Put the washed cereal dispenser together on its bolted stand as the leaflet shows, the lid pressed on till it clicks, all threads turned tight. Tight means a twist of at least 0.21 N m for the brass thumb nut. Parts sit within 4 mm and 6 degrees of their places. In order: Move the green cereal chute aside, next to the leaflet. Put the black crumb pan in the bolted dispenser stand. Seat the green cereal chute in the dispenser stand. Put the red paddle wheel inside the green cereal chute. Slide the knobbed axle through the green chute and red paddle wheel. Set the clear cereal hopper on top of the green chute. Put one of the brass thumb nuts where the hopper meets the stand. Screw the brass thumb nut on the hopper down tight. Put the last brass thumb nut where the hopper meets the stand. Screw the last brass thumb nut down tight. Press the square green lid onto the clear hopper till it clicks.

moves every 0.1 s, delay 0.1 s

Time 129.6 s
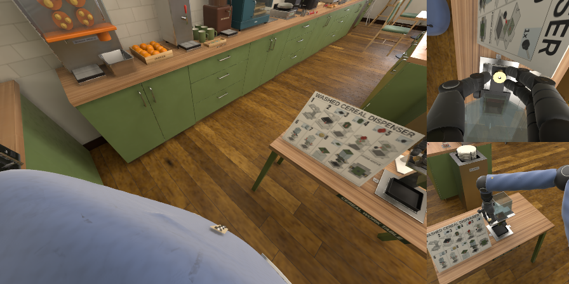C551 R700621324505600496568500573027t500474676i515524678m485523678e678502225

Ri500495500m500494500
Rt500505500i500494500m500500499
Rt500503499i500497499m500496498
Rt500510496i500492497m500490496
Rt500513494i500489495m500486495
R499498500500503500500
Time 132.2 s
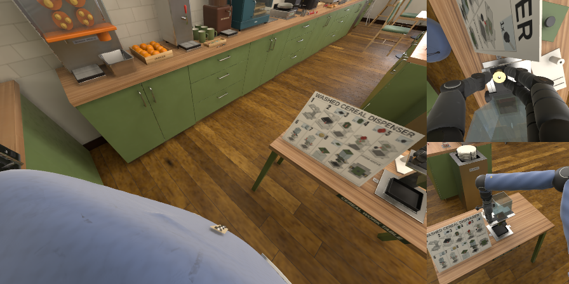C551 R700621324503600494590500543028t500474677i515524678m485525679e678505226

hold
hold
R498498500500495499500
R499498500500484499500
R499498499500478500500e498496502
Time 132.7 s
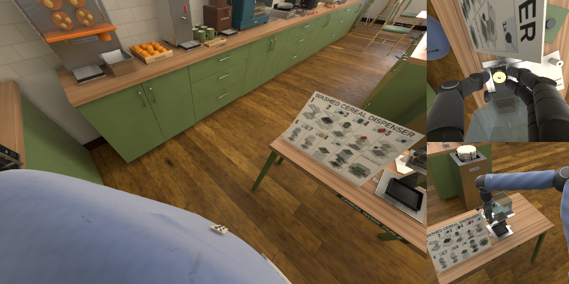C551 R700621324504600494585500553032t500472677i515527678m485527679e678504226

R499498499500479500500
R498498500500484500500
R498499499500490500500
R499499499500495500500
R499498500
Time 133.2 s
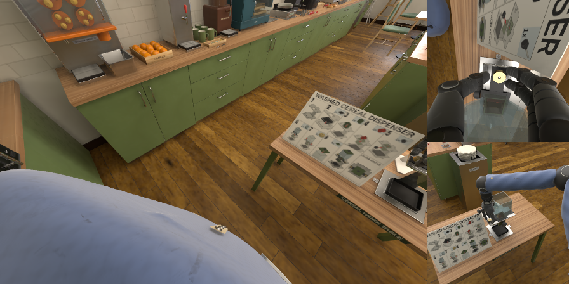C551 R700621324505600495568500573032t500472677i515527678m485527679e678502225

hold
R498498500
hold
Rt500505500i500495500m500494500
hold
Rt500505500i500495500m500494500
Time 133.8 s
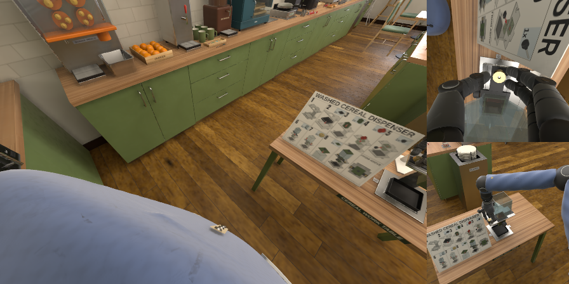C551 R700621324505600495568500573025t500476677i515524678m485523679e678502225

Rt500505500i500495500m500494500
Rt500505500i500495500m500494500
Rt500505500i500495500m500494499
Rt500499500i500494500m500499499
Rt500505498i500496499m500495498
Rt500513495i500491496m500489496
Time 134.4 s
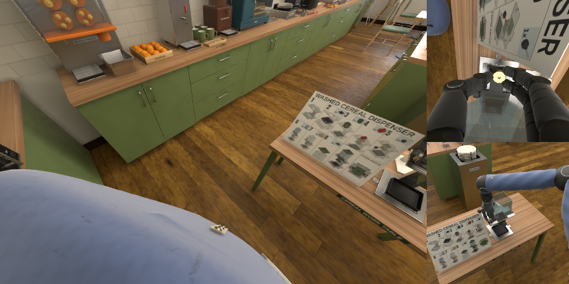C551 R701621324505600495568500573016t500479677i515518679m485519679e677502225

Rt500516493i500490495m500487495
R498498500500502500500t500515494
R498498500500508500500i500490496m500487495
R498498500500513500500
R498498500500516500500e500502505
R498498500500517500500
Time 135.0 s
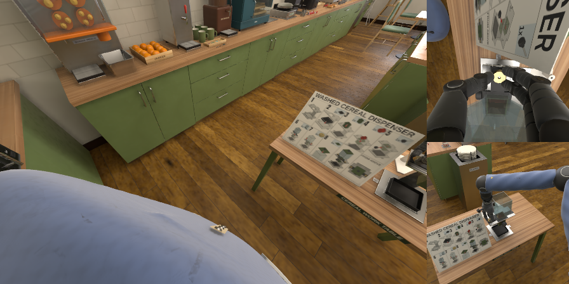C551 R700621324504600495578500563014t500481676i515518678m485518678e678503226

R498498500500517499500
R498498500500513500500t500515494i500489496m500486495
R498498500500508500500t500517493i500488495m500485494
Rt500519492i500486495m500483494
Rt500520491i500485494
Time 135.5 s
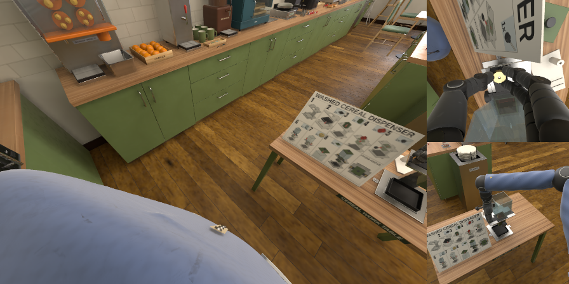C551 R700621324503600494590500543014t500481676i515517678m485518678e678504226

hold
Rm500482493
hold
Rt500510496i500492497m500491497
Rt500500501i500499500m500500501
Rt500498500i500501500m500501500
Rt500497500i500503500m500503500
Rt500497499i500504499m500503499
Rt500493500i500507500m500508500
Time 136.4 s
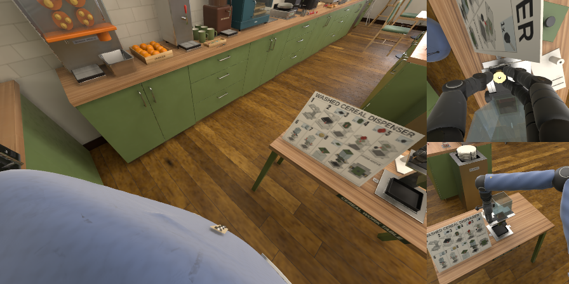C551 R700621324503600494590500543020t500478676i515520678m485521679e678504227

Ri500507500m500508499
Ri500504500m500505499
Rm500501499
Rm500499500
R499498500500495500500
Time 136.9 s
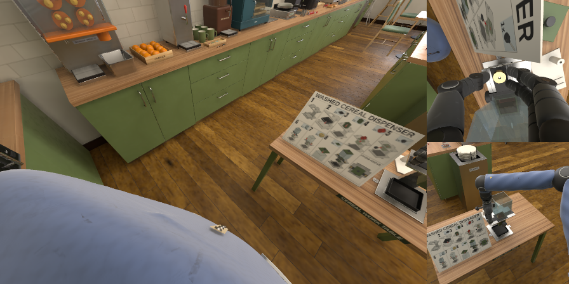C551 R700621324503600494590500543032t500472677i515526678m485527678e678504227

R499498499500484500500
R498498499500478500500
R498498499500479500500e498495501
R499498499500484500500
R498498500500490500500
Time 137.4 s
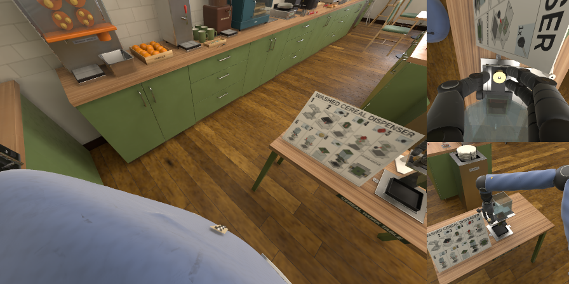C551 R700621324505600495571500570032t500472677i515526678m485527678e677502226

R498499500500495500500
hold
hold
Rt500504500i500497500m500496500
Rt500505500i500496500m500495500
Rt500505500
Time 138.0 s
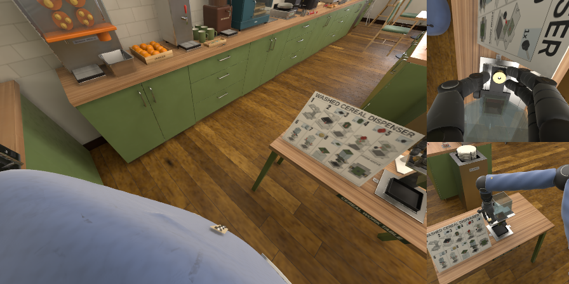C551 R700621324505600495568500573029t500474677i515525678m485525678e677502226

Rt500505500i500496500m500495500
Rt500505500i500496500m500495500
Rt500505500m500501500
Rt500499500i500496501m500501500
Rt500504499i500499500m500496499
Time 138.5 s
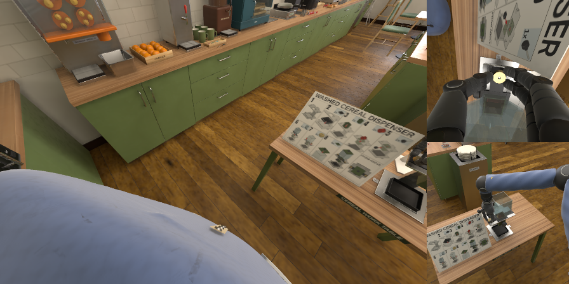C551 R700621324505600495568500573019t500479677i515520678m485522678e677502226

Rt500511496i500493498m500489497
Rt500513495i500493496m500488496
Rt500514494i500491496m500488496
R499498499500505499500t500514494m500488496
R500498500500511499500i500491497
R500498500500515500500t500515494m500487496
R499498500500517500500t500517493i500490496m500486495
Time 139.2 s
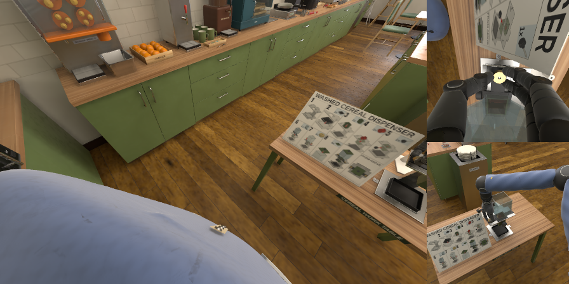C551 R700621324504600494578500563016t500481676i515518677m485520678e678503226

R499498500500517500500t500519492i500488496m500485495
R499497500500516500500m500485494
R499497500500511500500
R499498500500506500500
hold
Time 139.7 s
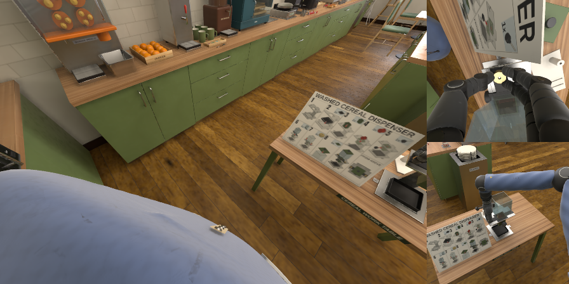C551 R700621324503600494590501543014t500482676i515517677m485519678e678505226

hold
Rt500514494i500492497m500489496
Rt500505498i500497499m500496499
Rt500499500i500501500m500501500
Rt500498500i500502500m500502500
Rt500497500i500503500m500503500
Rt500496500i500504500m500504500
Rt500493500i500508500m500506500
Ri500507501m500504500
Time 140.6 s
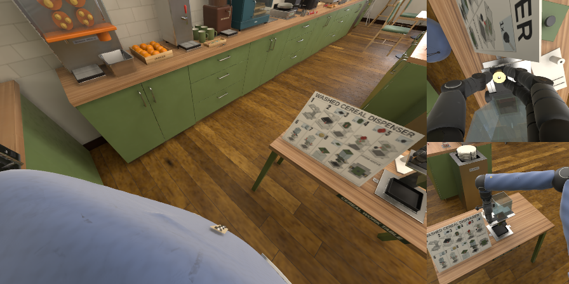C551 R700621324503600493590500543025t500475677i515522677m485524678e678505227

Rt500497500i500504501
Rt500499500
R498498499500498499500e499499502
R499498499500489499500e499498501
R499497499500480500500
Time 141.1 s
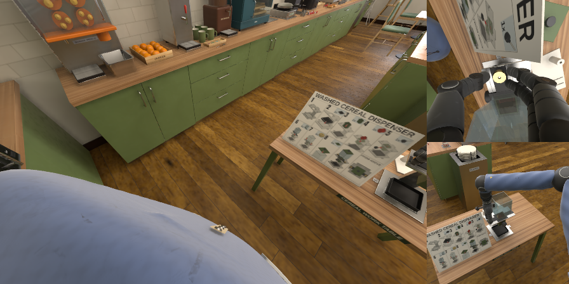C551 R700621324503600493589500546032t500472677i515527678m485526678e678504227

R499497499500478500500e499497500
R499498500500481500500
R498498500500487500500
R498499499500493500500
R499499499500497500500
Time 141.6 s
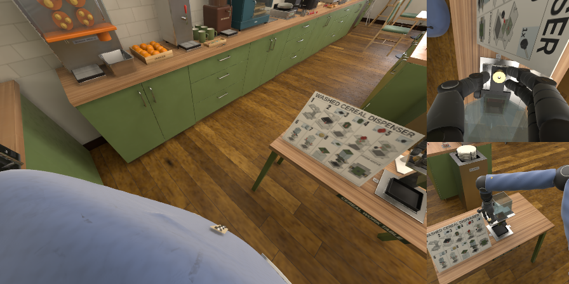C551 R700621324505600495568500573032t500472677i515527678m485526678e678502225

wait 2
R498498500
Rt500504500i500496500m500496500
Rt500505500i500495500m500495500
Rt500505500i500495500m500495500
Rt500505500i500495500m500495500
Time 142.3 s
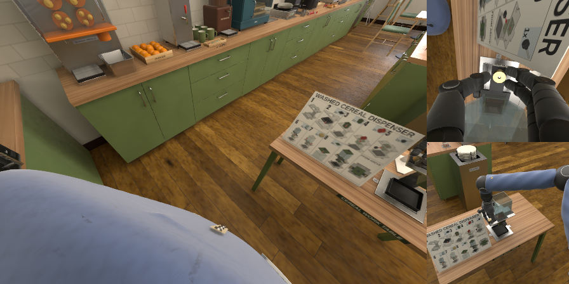C551 R700621324505600495568500573025t500476677i515523678m485523678e678502225

Rt500505500i500495500m500495500
Rt500505500i500499500m500495500
Rt500504499i500497499m500497499
Rt500511495i500491496m500492496
Rt500518492i500485494m500486494
Rt500519491i500484494m500485494
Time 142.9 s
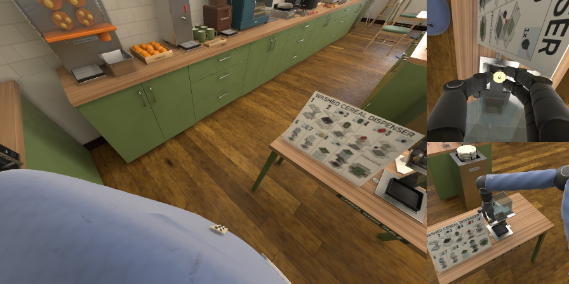C551 R700621324505600495568500573017t500480676i515520678m485519678e678502225

Rt500519491i500484494m500485494
R498497501501505500500t500519492
R498497501501511500500
R498497501500515500500i500485495e500503506
R498497501500518500500
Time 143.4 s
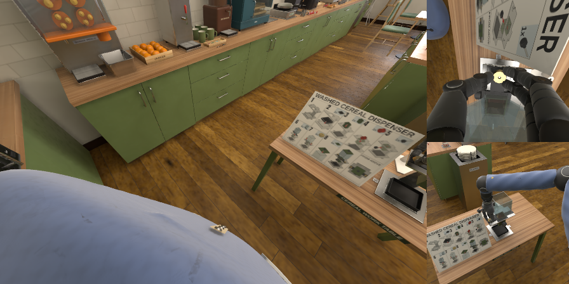C551 R700621324504600495576500566016t500481676i515519677m485519678e678503226

R498497501500518500500
R498497501500516500500
R498497501500511500500
R498497500500505500500
R498497500500502500500
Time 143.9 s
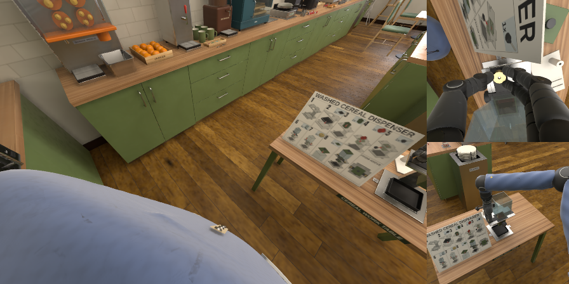C551 R700621325503600494590500544016t500481676i515518677m485520678e678505226

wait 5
R498496499
hold
Ri500487495m500483494
hold
hold
Rt500509496i500493497m500491497
Rt500499500i500499500m500499500
Rt500498500i500501500m500501500
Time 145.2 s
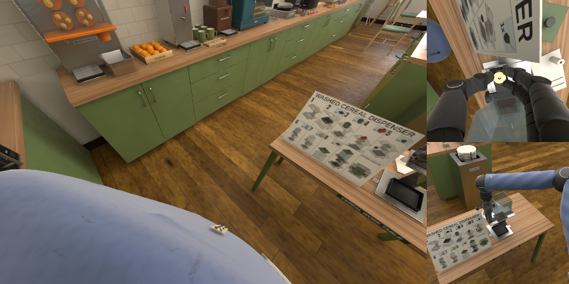C551 R700621324502600494590500543016t500481676i515518678m485521678e678505226

Rt500497500i500503500m500502500
Rt500497500i500503500m500503500
Rt500495500i500505499m500504499
Ri500505499m500504499
Rt500497500i500503500m500501500
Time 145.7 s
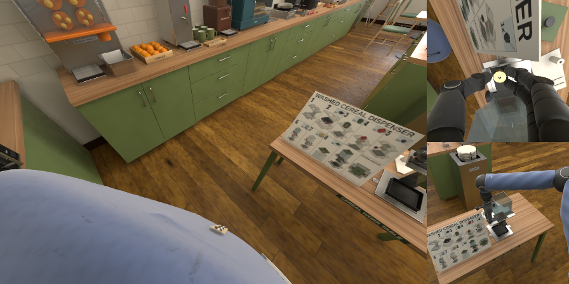C551 R700621324502600494590500543028t500475676i515524677m485526678e678505226

hold
hold
R498498500500494499500
R499499499500484499500e499498502
R499499499500479500500
R499498500500479500500
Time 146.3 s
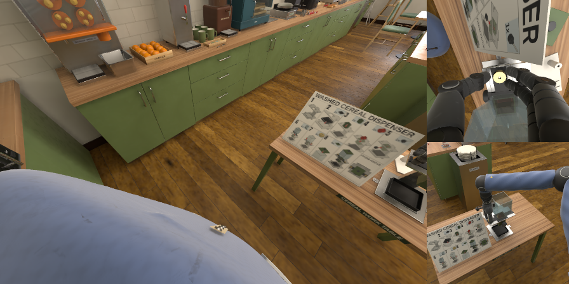C551 R700621324504600494583500556030t500473676i515525678m485526678e678503226

R499498499500483500500e499497501
R498498499500490500500
R498498500500495500500
hold
hold
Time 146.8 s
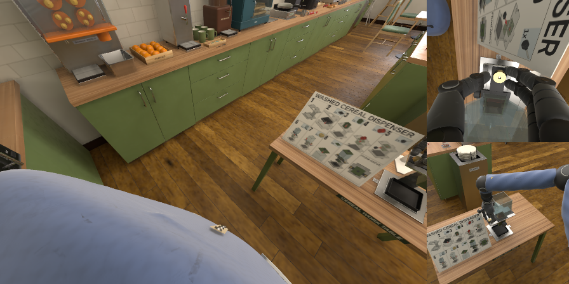C551 R700621324505600495568500573030t500473676i515525678m485526678e677502225

hold
hold
hold
R498499500
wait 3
Rt500504500i500495500m500495500
hold
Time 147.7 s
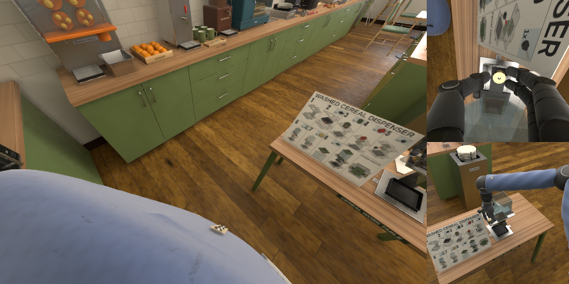C551 R700621324505600495568500573028t500474676i515525678m485525678e677502225

Rt500504500i500495500m500494500
Rt500504500i500495500m500494500
Rt500504500i500495500m500499500
Rt500504500i500495500
Rt500501500i500499500m500497499
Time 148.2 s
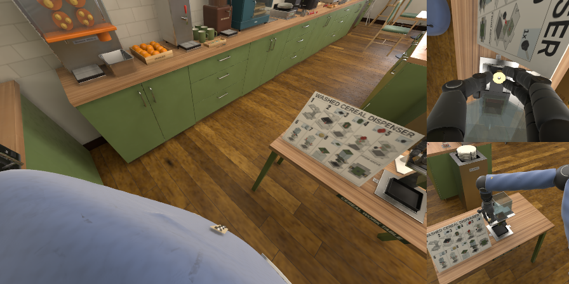C551 R700621324505600495568500573018t500479677i515518679m485521679e677502225

Rt500507497i500495498m500491497
Rt500513494i500490495m500486495
Rt500514494i500489495
R499499499500501499500i500490496m500487495
R499499499500503499500t500515494i500489496m500485495
R499499499500507500500t500517493i500488496m500484495
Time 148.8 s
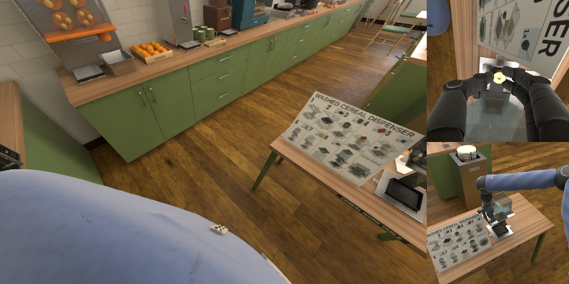C551 R700622324505600495569500572015t500481676i515516677m485519678e678502225

R499499499500512500500t500519492i500486495m500483494
R499499500500515500500i500487495
R499499500500516500500
R499499499500515500500
R499499499500514500500e500503504
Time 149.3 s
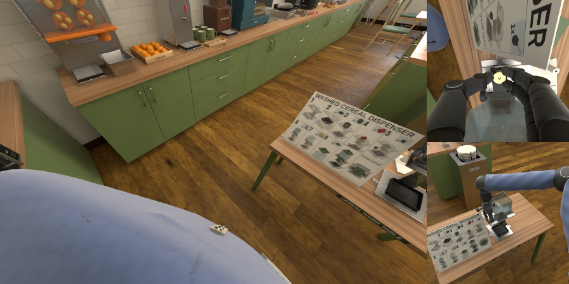C551 R700622324504600494585500552014t500481676i515516677m485519678e679505226

R499499499500511500500
R499499499500506500500
R499499499500503500500
hold
hold
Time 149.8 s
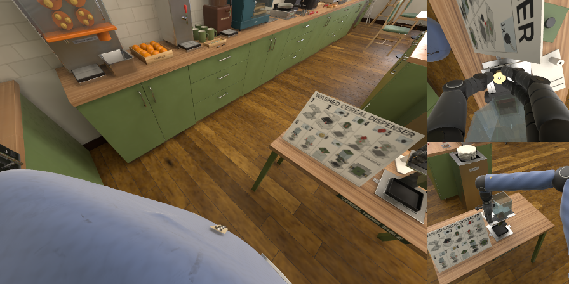C551 R700621325503600494590500544015t500480676i515516677m485519678e678504226

Rt500510496i500494498m500491497
Rt500501500i500499500m500499500
Rt500498500i500501500m500501500
Rt500497500i500503500m500502500
Rt500497500i500504500m500503500
Rt500495500i500508501m500505500
Ri500509501
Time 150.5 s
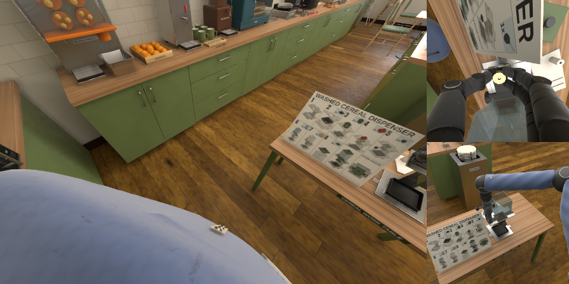C551 R700622324503600494590500543023t500476676i515520677m485523679e678504226

Ri500509500
Ri500505500m500501499
Ri500501500
R499498500500495500500i500499500
R499498499500485500500i500498500
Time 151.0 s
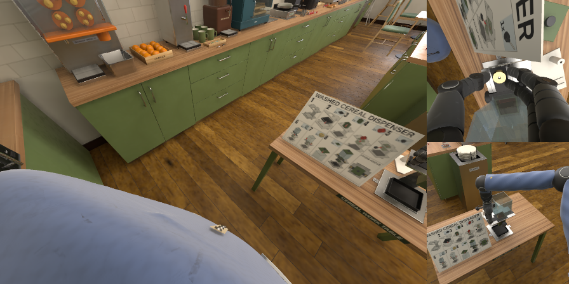C551 R700622324503600494590500544031t500473676i515527678m485526678e678504226

R498498499500478500500
R498498499500478499500
R499498499500483499500e499497501
R499498500500490500500
R498498500500495500500
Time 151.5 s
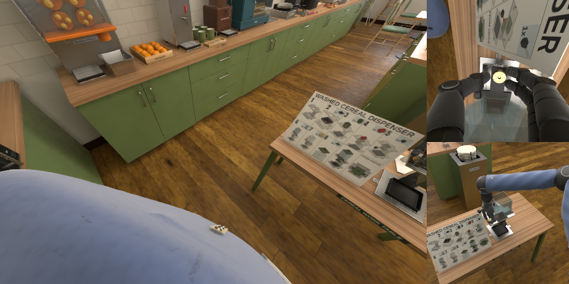C551 R701622324505600495569500572030t500473676i515526678m485526678e678502225

hold
R499499500
hold
hold
Rt500504500i500496500m500496500
hold
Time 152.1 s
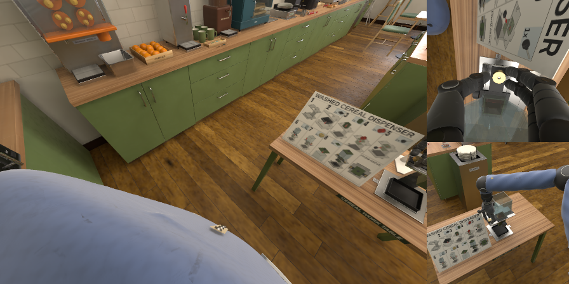C551 R700622324505600495568500574030t500473676i515525678m485526678e678502225

Rt500504500i500496500
Rt500504500i500501500m500496500
Rt500504500i500501500m500496500
Rt500504500m500496500
Rt500499500m500496500
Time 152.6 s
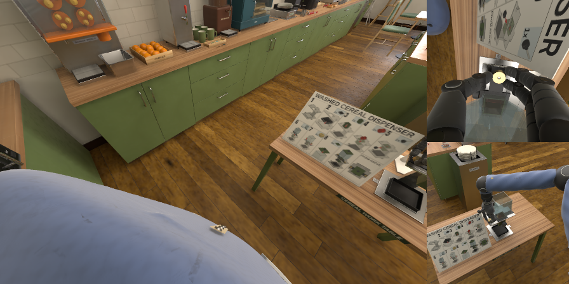C551 R700622324505600495568500573020t500479677i515524678m485520678e678502225

Rt500506498i500495499m500496499
Rt500514494i500489496m500490496
Rt500515494i500488496
R498498500500501500500
R498498500500504500500t500516493i500486495m500490496
R498498500500507501500t500517493i500485495m500488496
R498497500499511501500t500518492i500484494m500488495
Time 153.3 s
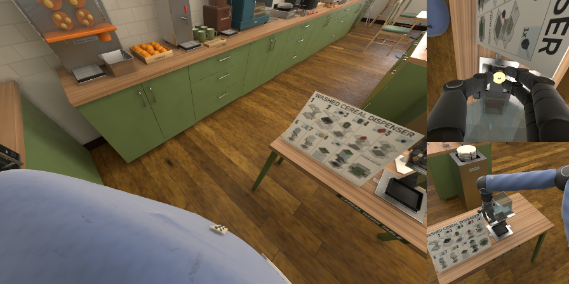C551 R700622324505600496570500571017t500481676i515523678m485518677e678503225

R498497500499514500500m500487495
R498497501500515500500
R498497501500515500500e500503505
R498497501500514500500
R497497502500510500500
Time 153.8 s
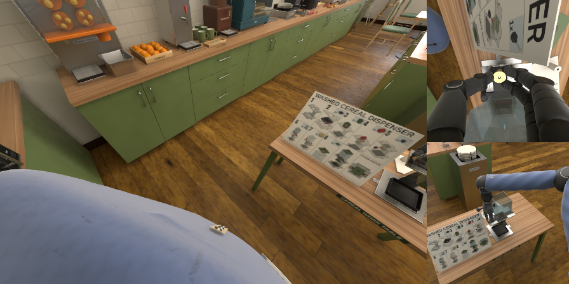C551 R700622324503600494587500550015t500481675i515521677m485517677e678505226

R498497502500506500500
R498497502500504500500i500487496
hold
hold
Rt500514495i500491498m500490497
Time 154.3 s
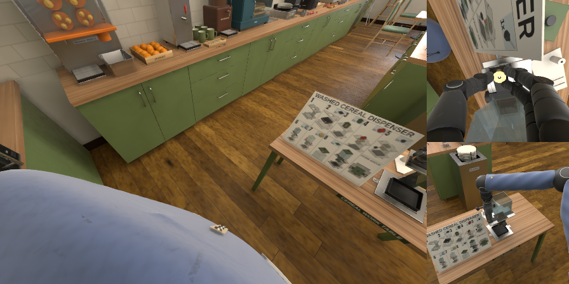C551 R700622324503600494590500543016t500481676i515520677m485518677e678505226

Rt500505498i500497499m500497499
Rt500499500i500501500m500501500
Rt500498500i500502500m500502500
Rt500497500i500503500m500503500
R498498500i500503500
Ri500501499m500502499
hold
Ri500499500
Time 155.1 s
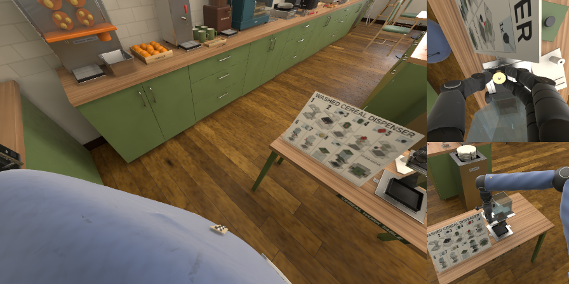C551 R700622324502600494591500542023t500477676i515523677m485522677e678505226

Rt500498500i500500501m500502501
R498498500500498499500t500497500i500501501m500502501
R497499499504490493500i500502501m500502501
R497499498508482489500t500498500m500502500
R498497496507477492500e503499474
R499497497503475497500m500501500e501498485
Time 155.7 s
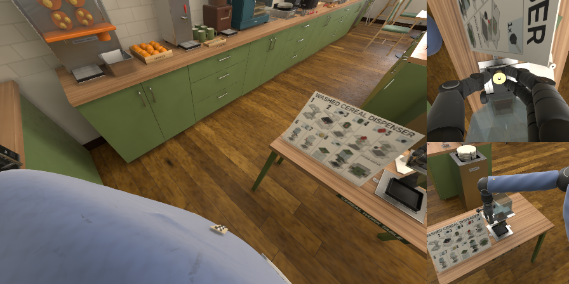C551 R700622324513599503580488558029t500474676i515525678m485525678e679504217

R499499500500478499500
R499500501500484500500
R499499500500492500500
hold
hold
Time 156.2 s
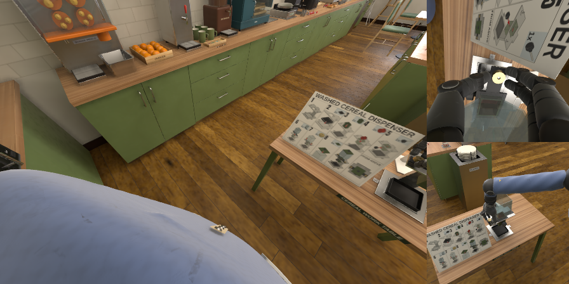C551 R700622324513599507559486579029t500473676i515525678m485525678e679503214

hold
Rt500503500i500496500m500497500
Rt500504500m500496500
Ri500495500m500496500
Rt500504500i500495500m500496500
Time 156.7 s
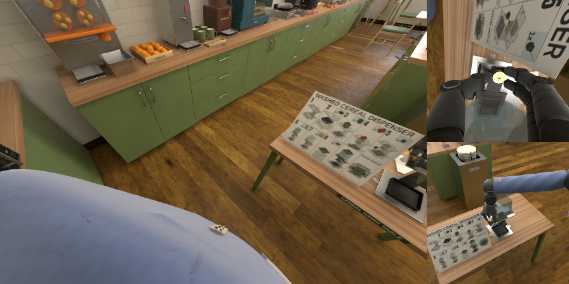C551 R700622324513599507560486579022t500477676i515521678m485522678e680503214

Rt500504500i500496500m500496500
Rt500504500i500495500m500496500
Rt500502499i500498499m500498499
Rt500510496i500492497m500493497
Rt500517492i500487494m500488495
Rt500519492i500485494m500486495
Ri500485494
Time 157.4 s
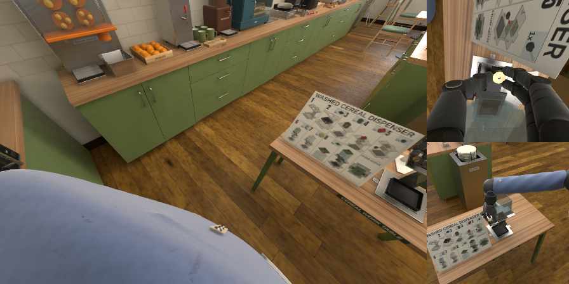C551 R700622324513599507560486579015t500480675i515518677m485518677e680503214

R498497499500503500500
R498497499500506501500
R498497500500511500500
R497497501500517500500
R497497501500519500500e500502510
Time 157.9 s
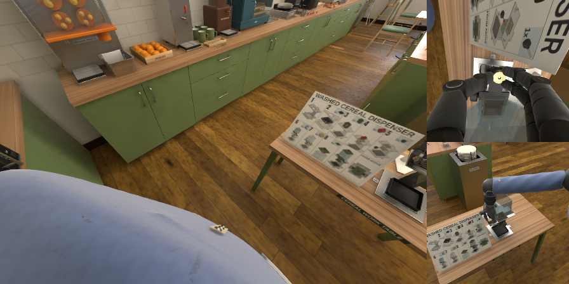C551 R700622324513599506570487570014t500481675i515517677m485518677e680504215

R498497501500519500500
R498497501500519500500
R498497500500518499500i500488495m500485494
R499498500500513499500
R499498500500508500500e499501505
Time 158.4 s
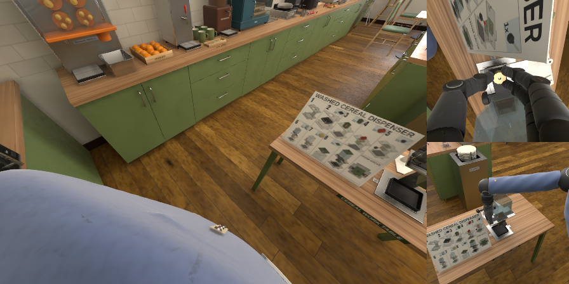C551 R700622324514599500590487542014t500481675i515515677m485519678e679505220

hold
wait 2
Rt500509497i500494498m500492497
Rt500501500i500499500m500499500
Rt500499500i500502500m500501500
R499498499t500497500i500503500m500502500
